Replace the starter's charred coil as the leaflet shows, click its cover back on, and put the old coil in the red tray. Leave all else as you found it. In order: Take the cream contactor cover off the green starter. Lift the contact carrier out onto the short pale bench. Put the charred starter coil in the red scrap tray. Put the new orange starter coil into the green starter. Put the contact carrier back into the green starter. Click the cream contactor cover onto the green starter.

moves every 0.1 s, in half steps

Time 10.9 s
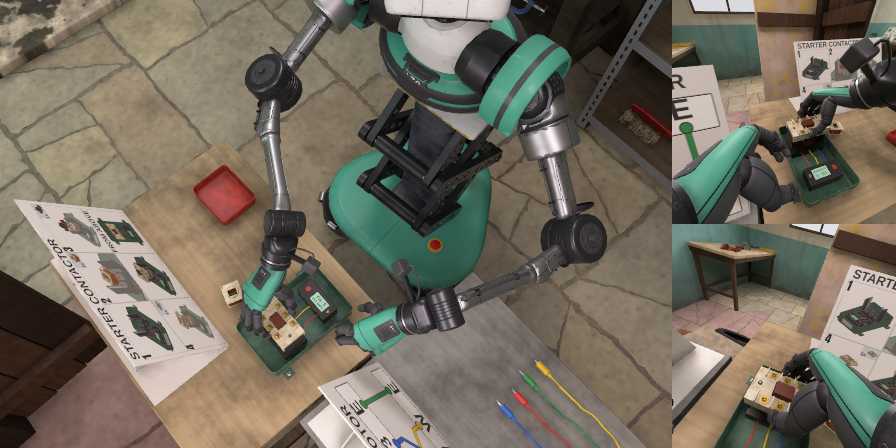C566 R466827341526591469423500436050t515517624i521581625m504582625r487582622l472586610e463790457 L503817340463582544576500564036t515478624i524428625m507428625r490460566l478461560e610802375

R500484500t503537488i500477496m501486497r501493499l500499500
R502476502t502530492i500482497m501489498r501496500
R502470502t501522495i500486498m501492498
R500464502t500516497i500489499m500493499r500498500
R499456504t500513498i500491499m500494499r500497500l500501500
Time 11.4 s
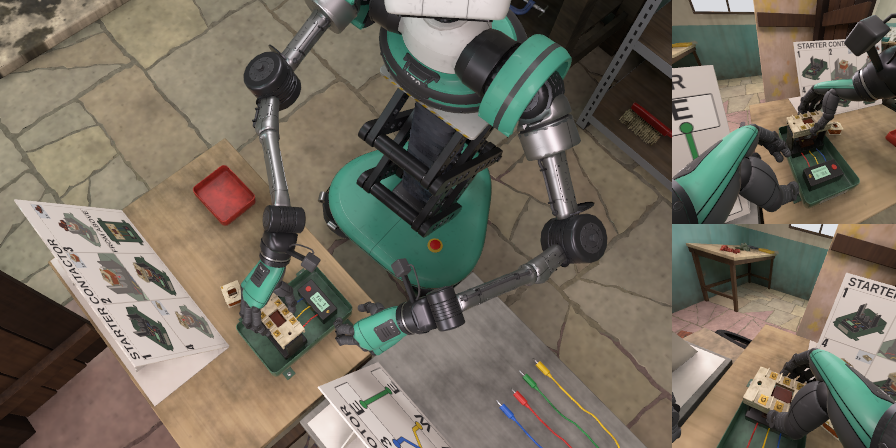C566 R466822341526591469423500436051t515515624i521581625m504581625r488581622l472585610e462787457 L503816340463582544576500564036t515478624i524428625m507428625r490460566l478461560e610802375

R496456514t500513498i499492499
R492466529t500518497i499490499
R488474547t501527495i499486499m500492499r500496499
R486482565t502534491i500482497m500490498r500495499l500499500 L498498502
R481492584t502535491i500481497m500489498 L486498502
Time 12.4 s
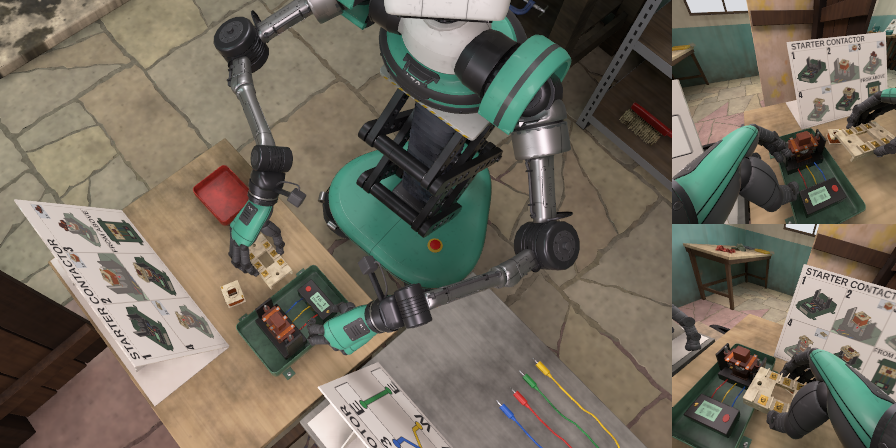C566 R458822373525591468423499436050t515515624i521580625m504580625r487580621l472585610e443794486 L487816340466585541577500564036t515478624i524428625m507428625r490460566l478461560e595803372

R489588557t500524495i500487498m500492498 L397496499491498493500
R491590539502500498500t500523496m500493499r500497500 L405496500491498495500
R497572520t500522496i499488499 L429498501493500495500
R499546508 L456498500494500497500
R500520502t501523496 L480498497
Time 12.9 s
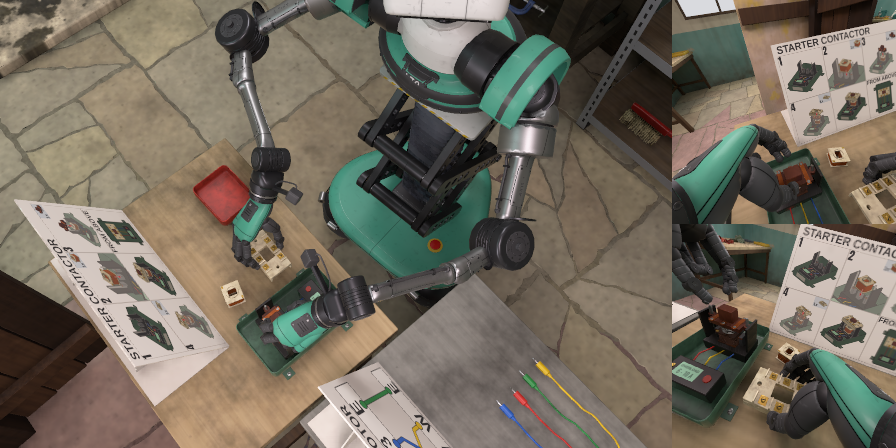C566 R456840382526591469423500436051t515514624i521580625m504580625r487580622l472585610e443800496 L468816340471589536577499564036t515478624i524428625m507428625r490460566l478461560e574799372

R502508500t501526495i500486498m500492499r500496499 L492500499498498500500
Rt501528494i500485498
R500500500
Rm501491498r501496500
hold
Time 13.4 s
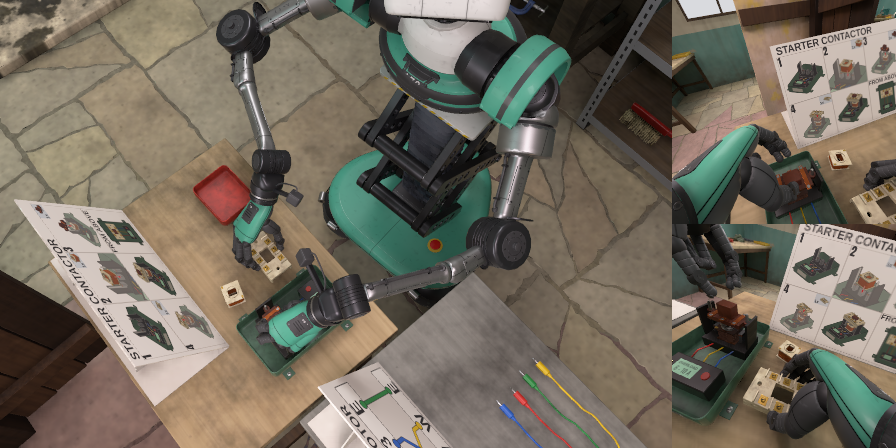C566 R456842382526592469423500436051t515515624i521580626m504580626r487580621l472585610e443801496 L466816340471589535576500565036t515478624i524428625m507428625r490460566l478461560e573799372

hold
R500512502496498499500t501526494i500486498m500492498 L500508502
R500524502494496499500 L500520502
R499530504 L499534504
R502522502498498502500t500520497i500489499m500494499r500497500 L500538502
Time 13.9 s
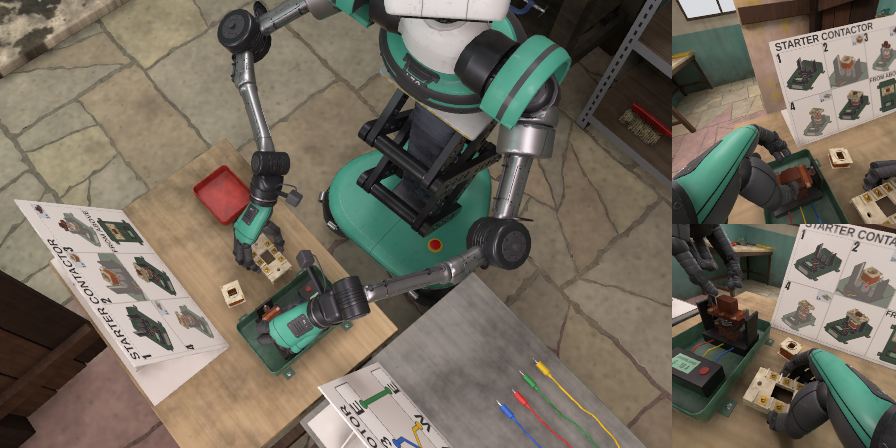C566 R456845382527591467424499435051t515515624i521580626m504580625r488580622l472585610e443802498 L466819340471589535576500565036t515478624i524428625m507428625r490460566l478461560e573801373

R502512500t500507500i500496500m500498500r500499500 L500534502
Rt500499500i500501500m500501500r500501500 L500524500
Rt500499500i500501500l500502500
Rt500499500i500502500m500502500r500502500l501500500 L500504500
Rt500498500i500502500m500503500r500503500l501501500
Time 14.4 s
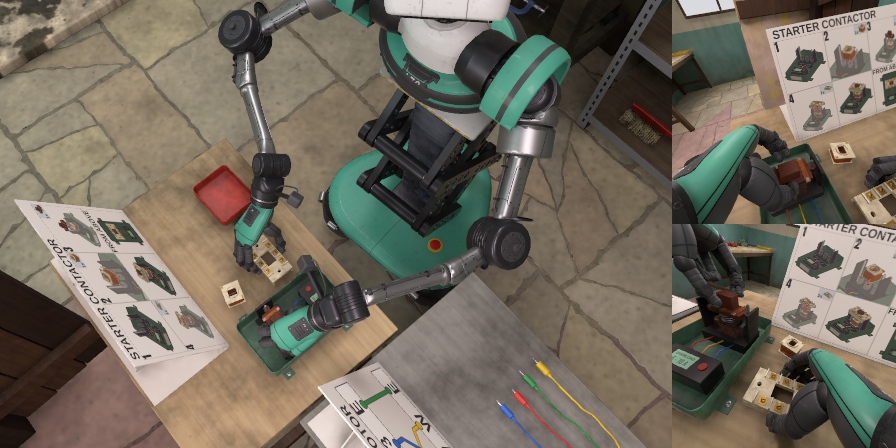C566 R456847382526591467424498435056t515512625i521582626m504582625r488582622l473586610e443803498 L466825340471589535576500565036t515478624i524428625m507428625r490460566l478461560e574803373

Rt500494500i500506500m500506500r500506500l500503499 Lt500495500i500505500m500505500
R500500500t500493500i500506500m500506500r500506500l500505499 Lt500489500i500511500m500511500
Rt500495500i500504500m500503500 Lt500494499i500503499m499502499
Lt502479494i499510497m499509496r500500498l501500498
Rl499499500 Lt500502500i500503500m500503500r500501500l501500500
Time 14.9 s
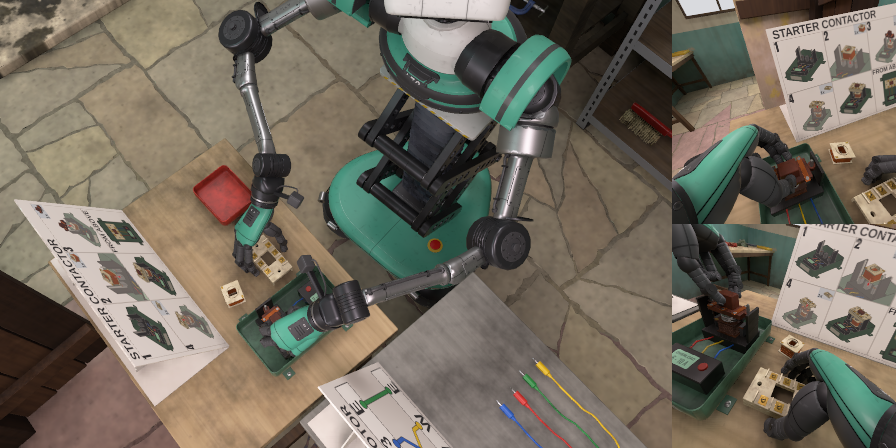C566 R456847382526591467424498435067t515506625i521588626m504588625r488588622l473591608e443803498 L466825340471589535576500565019t515469623i523435624m506434624r490460565l479461559e574803374

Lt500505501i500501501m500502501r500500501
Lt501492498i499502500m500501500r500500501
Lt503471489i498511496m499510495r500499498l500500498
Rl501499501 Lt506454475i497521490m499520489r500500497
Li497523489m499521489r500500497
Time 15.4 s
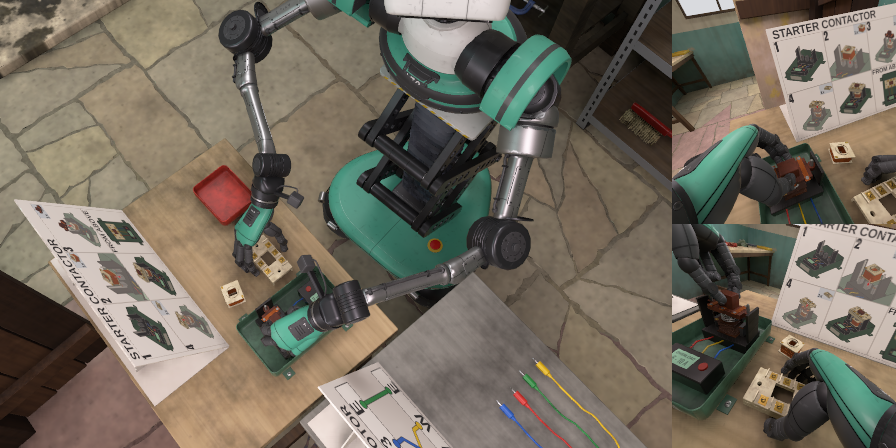C566 R456847382526591467424498435068t515505625i521588626m504588625r488588622l473590609e443803498 L466825340471589535576500565014t516466623i523438625m507438624r490460564l479461558e574803374

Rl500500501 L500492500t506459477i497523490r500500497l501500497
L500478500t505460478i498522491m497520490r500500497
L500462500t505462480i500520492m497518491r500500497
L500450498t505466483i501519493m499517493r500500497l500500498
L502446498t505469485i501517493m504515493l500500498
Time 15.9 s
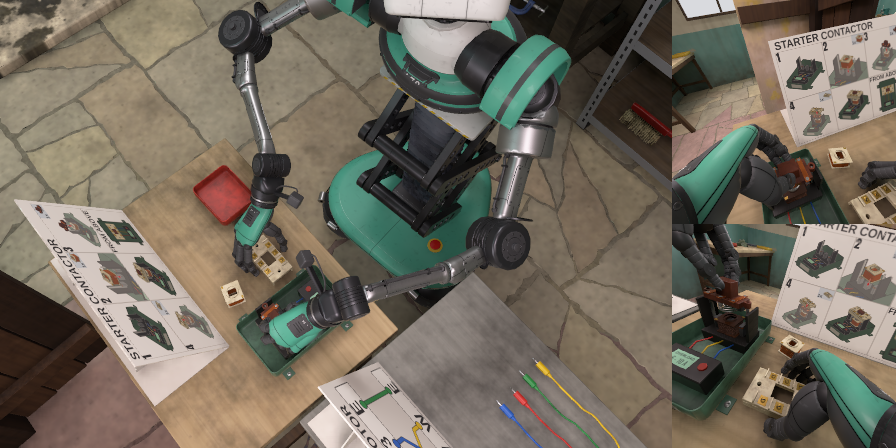C566 R456847382526591467424498435068t515505625i521588626m504588625r488588622l473588609e443803498 L466818340471589535576500565014t516466623i523438625m504438624r490460560l479461554e573801373

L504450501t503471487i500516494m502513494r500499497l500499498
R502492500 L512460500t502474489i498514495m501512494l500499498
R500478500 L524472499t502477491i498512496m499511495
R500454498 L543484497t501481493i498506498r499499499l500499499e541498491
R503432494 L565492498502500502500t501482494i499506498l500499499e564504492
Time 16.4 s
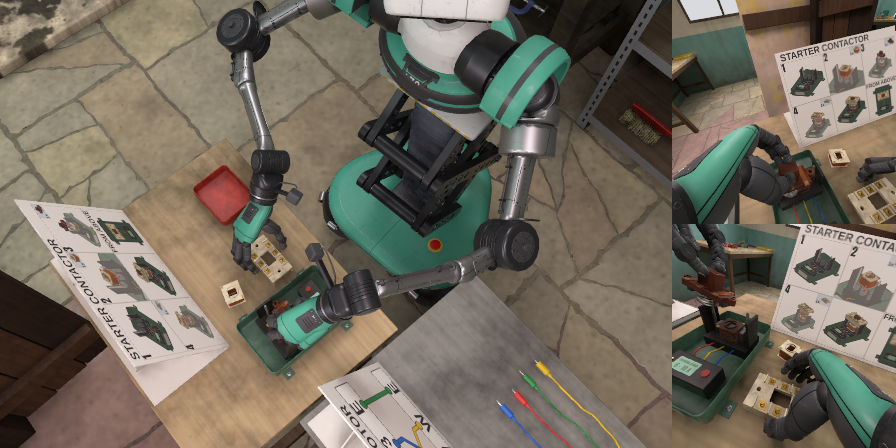C566 R456842382526591467424498435068t515505625i521588626m504588625r488588622l473588609e443801498 L472810340470589535576500565012t515465623i523440624m505437625r490459557l479459552e577798371

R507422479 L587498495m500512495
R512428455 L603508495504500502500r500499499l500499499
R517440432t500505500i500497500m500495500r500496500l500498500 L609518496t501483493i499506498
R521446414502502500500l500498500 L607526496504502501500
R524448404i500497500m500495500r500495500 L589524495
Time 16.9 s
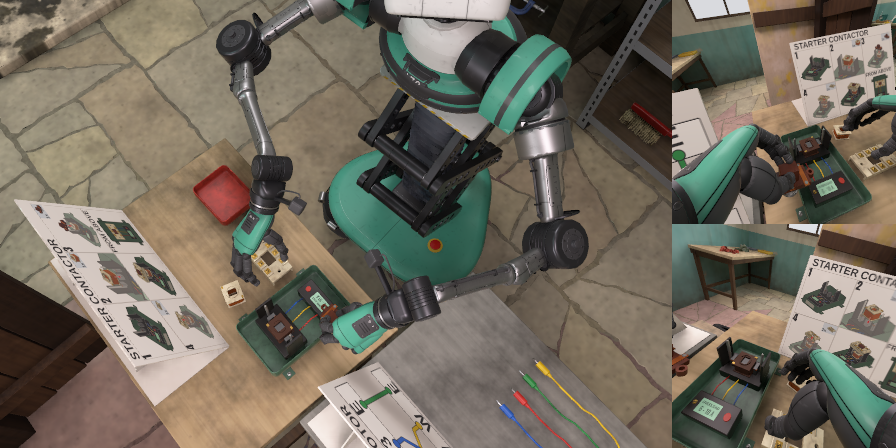C566 R459825367526591468424499435060t515509625i521585626m504583626r488585622l474584611e445795484 L497814338469588536576500565012t516465623i524440624m506436625r490458556l478458551e601801372

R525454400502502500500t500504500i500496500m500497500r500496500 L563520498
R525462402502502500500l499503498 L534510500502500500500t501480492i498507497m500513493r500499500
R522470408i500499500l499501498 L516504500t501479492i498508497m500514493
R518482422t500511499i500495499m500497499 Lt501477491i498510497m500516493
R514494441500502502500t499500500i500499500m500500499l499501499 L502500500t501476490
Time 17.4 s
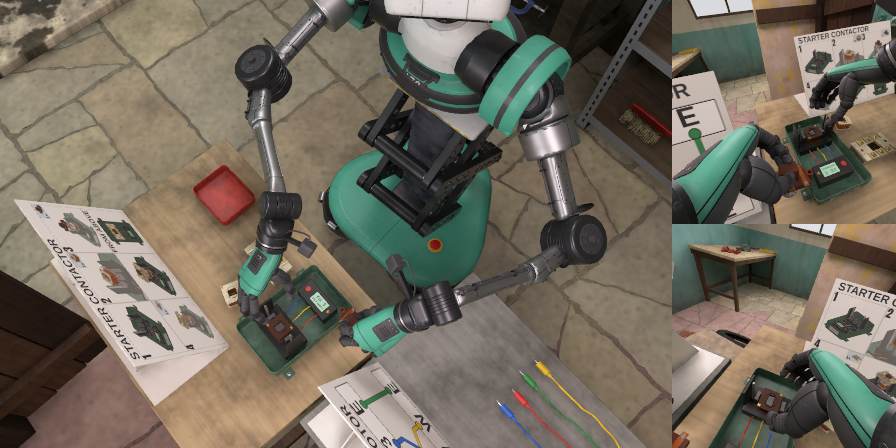C566 R465818344527591469424501435049t515517624i521580625m504580625r488582622l473583609e457787461 L504816338468587537576500565012t515465623i523441624m506437625r490457556l478458551e609800374

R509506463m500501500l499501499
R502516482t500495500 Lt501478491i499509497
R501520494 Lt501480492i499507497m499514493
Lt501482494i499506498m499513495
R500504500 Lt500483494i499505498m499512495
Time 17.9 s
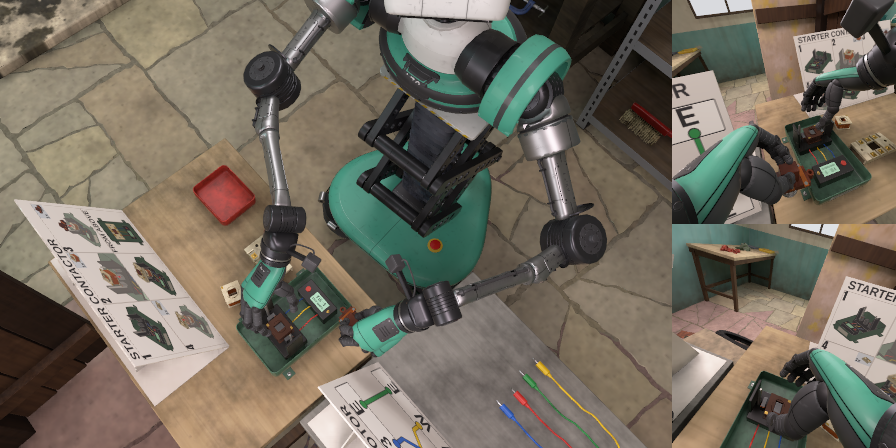C566 R466821340526591469423500436054t515513624i521581626m504582625r488582622l472584609e462786456 L504816338469587537576500565012t515465623i523441624m507436625r490457556l478458551e609800374

Lt500484495
Lt500485495i499504498
Lt500486496i500504499
Lt500487496i500503499m499511495
hold
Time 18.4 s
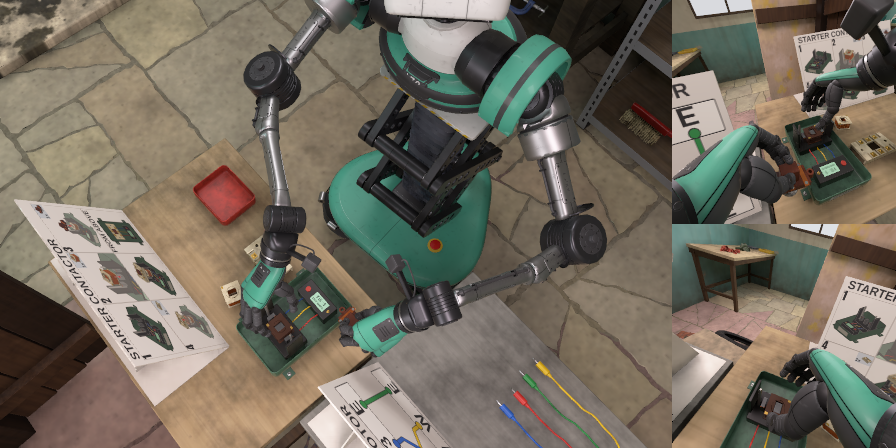C566 R466821340526591469423500436054t515513624i521581626m504582625r488582622l472584609e462786456 L504816338469587537576500565012t515466624i524441624m506437625r490457556l478458551e609800374

L504502502500496502500i499502499
L510508503497488506500t500488496m500510496
L518516504495478509500i500501500
L523520507494470513500i500502500
L525524509494466515500m500511495
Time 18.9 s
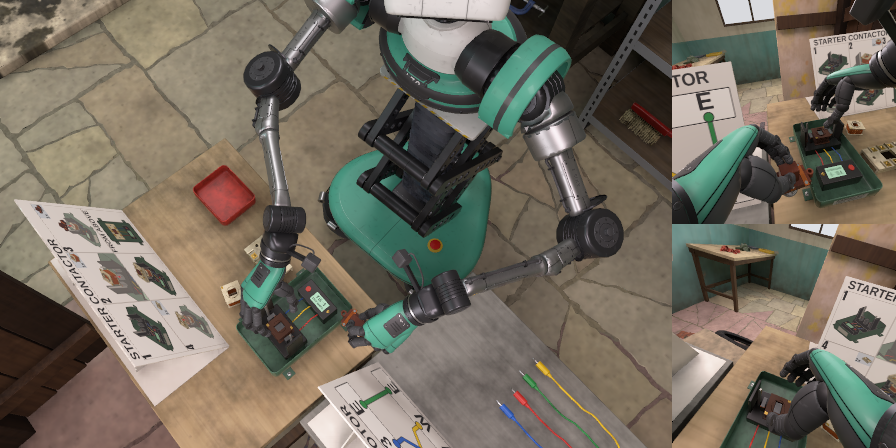C566 R466821340526591469423500436054t515513624i521581626m504582625r488582622l472584609e462786456 L506819338459586530566506575012t515466624i523441625m506437625r490457556l478458551e618800377

L525524511494464515500
L525526511494462515500
L523526511494464517500t500489496i500501499m499509496
L519526510494466515500t500490496
L515526510494468513500t499490497
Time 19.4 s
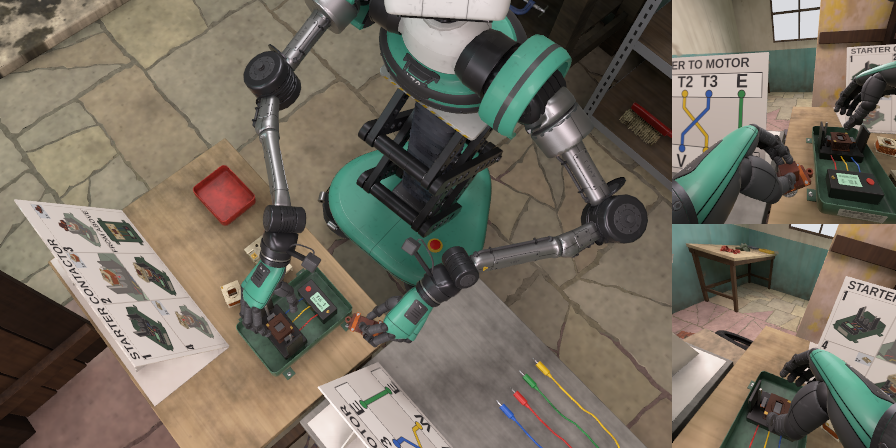C566 R466821340526591469423500436054t515513624i521581626m504582625r488582622l472584609e462786456 L512826340440579507536519591013t516466624i524441624m506437625r490457556l478458551e631800385

L511530507495478509500t500487496i499502500m500511495
L510536503497488506500t501481493i499505499m500513494
L508536501t501480492i499506498m500514493e504514515
L504532501t500480493
L502520500t500482494i499506498m500514494
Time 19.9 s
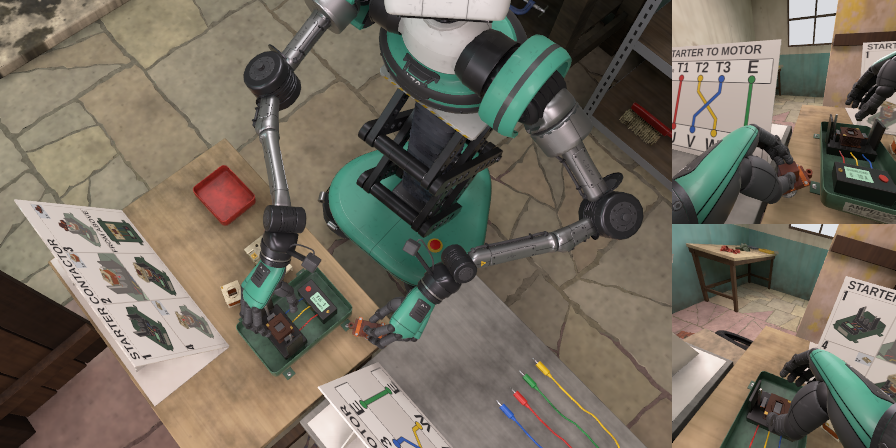C566 R466821340526591469423500436054t515513624i521581626m504582625r488582622l472584609e462786456 L513835341436577501528521594012t516466624i523441624m506437625r490457556l478458551e632807391

L500508500t500483494i499505498
Lm500513494
Lt500485495i499503499m499511496
Lt499486496m499510496
Li500502500
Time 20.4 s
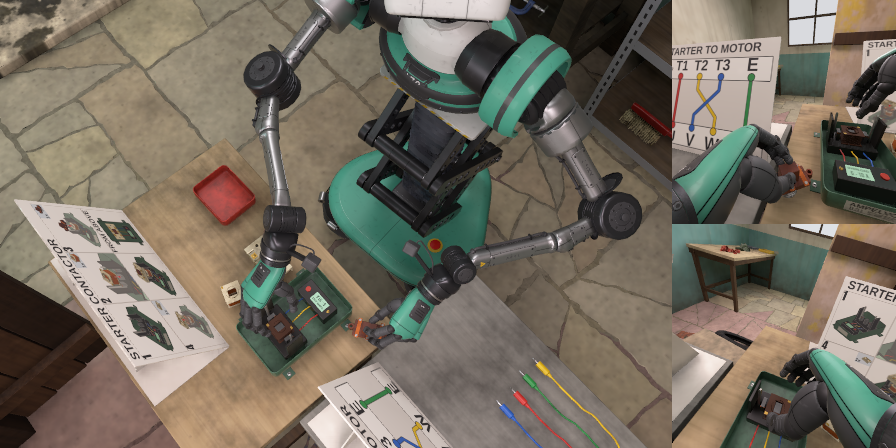C566 R466821340526591469423500436054t515513624i521581626m504582625r488582622l472584609e462786456 L513835341436577501528521594012t516466624i523441624m506437625r490457556l478458551e632808391

Lt499487496m500511495
L502502500t499489496i500502500m500509496
L502508500504500502500t499491497i500501500
L502512500505500507500t499493498i500499500m500507497
L502514500505500507500t499493498
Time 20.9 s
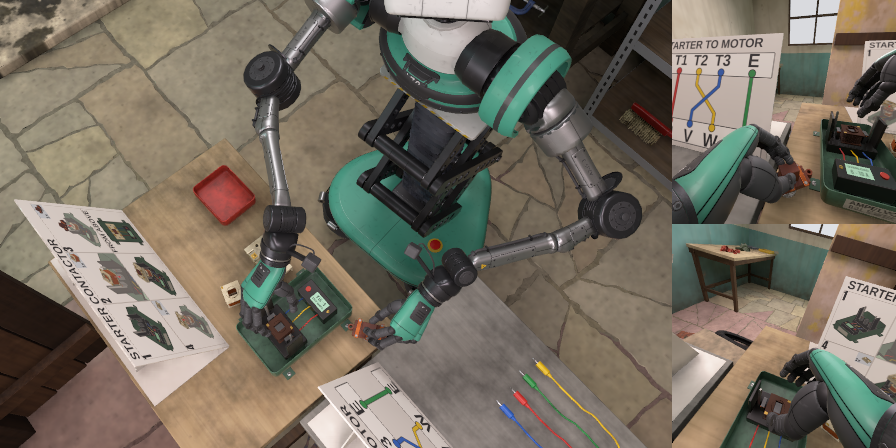C566 R466821340526591469423500436054t515513624i521581626m504582625r488582622l472584609e462786456 L513837341434575503527520594013t515467624i523441625m506437625r490457556l478458551e632808391

L502512500503500504500t499497499m500503499
Lt500499500i500501500m499500500
Lt500501500i500499500m500499500
Lt500501500m500498500
Lt500502499i500497500
Lt500502500i500497501m500497500
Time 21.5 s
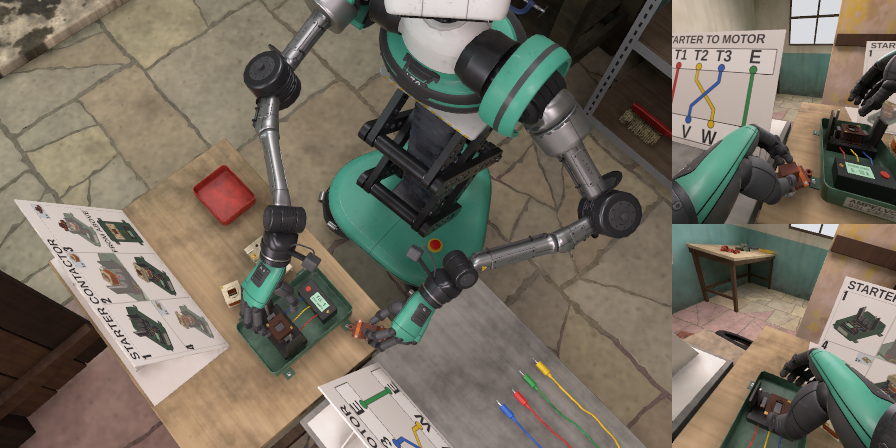C566 R466821340526591469423500436054t515513624i521581626m504582625r488582622l472584609e462786456 L514838341433574504527519594017t515469624i523439625m506434625r490457556l478458551e633809392

Lt500509500i500490501m500492500r500502503l500501503
Lt500509500i500490500m500493500r500503504
L500500500m500496500r500502506l501502506
Ll500501504
Lr500500503l500500503
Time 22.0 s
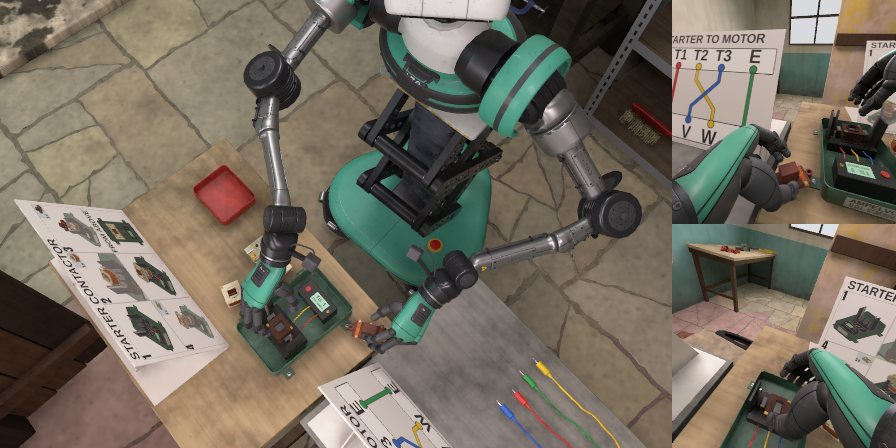C566 R466821340526591469423500436054t515513624i521581626m504582625r488582622l472584609e462786456 L514838341433574504527519594035t515478624i523428625m506428625r490460563l478460557e633809392

Lr500500502l500500502
L500494500r500500502
L500484500r500500502
L498476500500498498500r500500502l501500501
L498476500503498492500
L496480498508498485500r500500501
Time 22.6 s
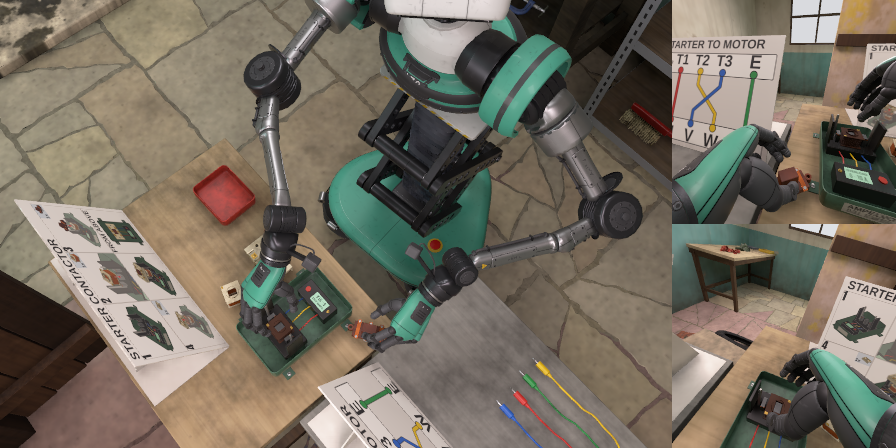C566 R466821340526591469423500436054t515513624i521581626m504582625r488582622l472584609e462786456 L513835340435576504526518595035t515478624i523428625m506428625r490460565l479460559e632807391

L495482495511496475500l500501501
L495484495512496471500
L495486495512496471500
L496490498511496477500
L496492499508498485500
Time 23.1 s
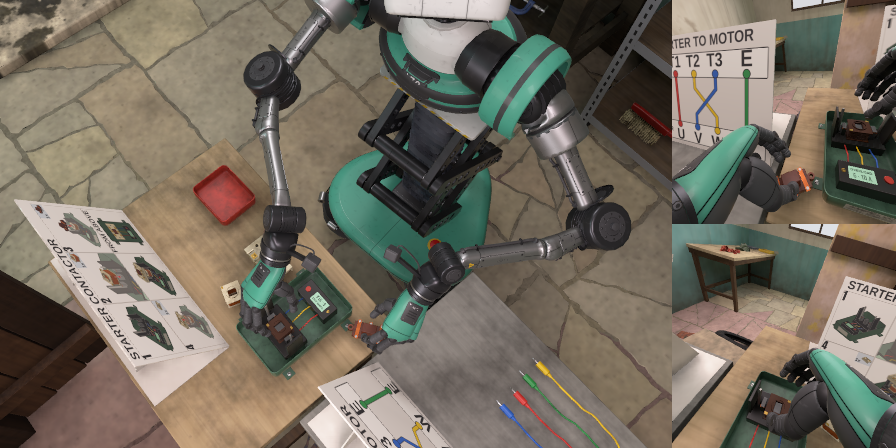C566 R466821340526591469423500436054t515513624i521581626m504582625r488582622l472584609e462786456 L513832340452587510525503597035t515478624i523428625m506428625r490460566l479461559e624805383

L498494500503500490500
hold
L500498500500500498500
hold
hold
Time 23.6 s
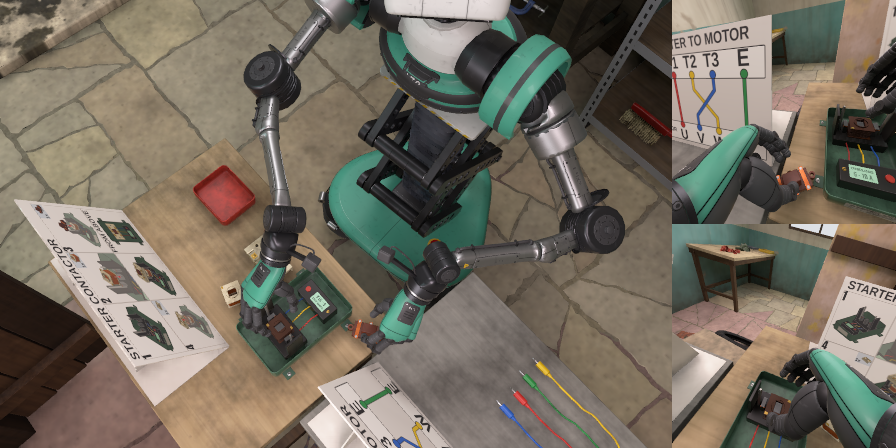C566 R466821340526591469423500436054t515513624i521581626m504582625r488582622l472584609e462786456 L513831340456589512525500597035t515478624i523428625m506428625r490460566l479461559e621806382

R500512500
R498526500
R498548502
R498560502
R500562502
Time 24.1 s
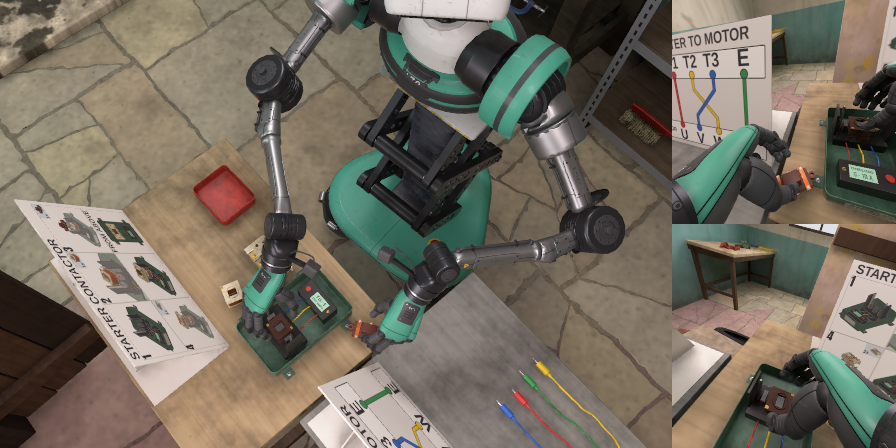C566 R465831341526592469423500436054t515513624i521581626m504582625r488582622l472584609e463790457 L513831340456589511525500597035t515478624i523428625m506428625r490460566l479461559e621806382

R502552500e512528502
R500540500
R502528500
R500512500
hold
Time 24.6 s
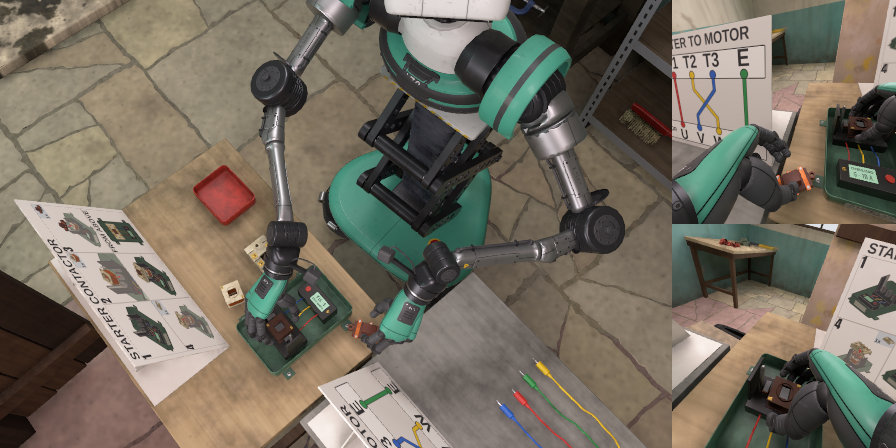C566 R465839341526592469423500436054t515513624i521581626m504582625r488582622l472584609e465794457 L513831340456589511525500597035t515478624i523428625m506428625r490460566l479461559e621806382

hold
Rt500503500i500497500m500497500r500497500l500496500
Rt500509500i500492500m500492500r500492500l500490500
Rt500512500i500488500m500488500r500488500l500488500
Rt500506500i500497500m500498500r500494500l500496500
Rt501520495i500490497m500496498r500496500l500498500
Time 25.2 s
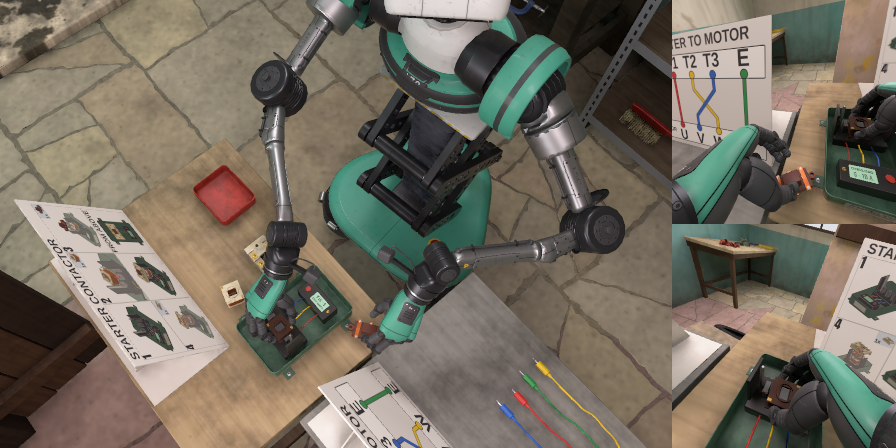C566 R465839340526592469423500436038t515521624i521574626m504574625r488573622l472574609e465794457 L513831340456589511525500597035t515478624i523428625m506428625r490460566l479461559e621806382

Rt504537486i499481494m500492496r500494498
Rt505546479i499475492m501487496r500492498
R500486500i499474492r501491498
R500470500t504545479i500472491m501486497r501492498l500497500
R500454500t503542481i500473492r501493498
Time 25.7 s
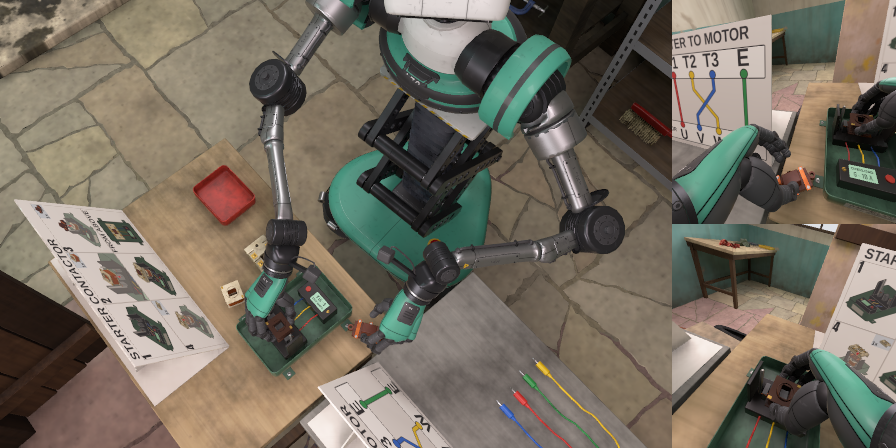C566 R465836341526592469423500436034t516524624i521573625m504573625r488572622l472572609e464793457 L512831340456589511525500597035t515478624i523428625m506428625r490460566l479461559e621806382

R500444500t502538484i499476493m500488497
R500426500t501532488i499481495m500491497r500495499
R497416506t500526491i499485496m500493498r500496499
R491420523t500522493i500487497m500494498
R482440544t499519495i500489498m500495499r500497499
